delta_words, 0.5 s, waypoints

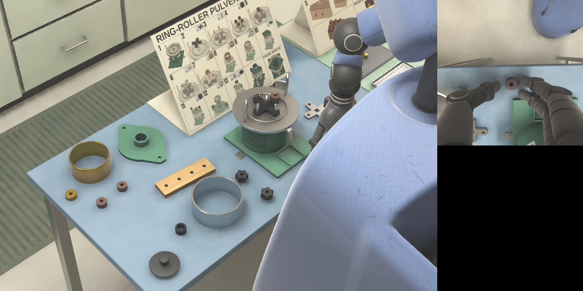R 325 1323 1294, 0 100 0, -78 0 -62, 34, tips 0 -29 177, 15 27 178, -15 28 178. Base. Camera 1360, 1 71 70, 100 -1 0

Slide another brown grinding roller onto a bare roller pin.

R down 11 open 1t500500500i500500500m500500500 B500500500
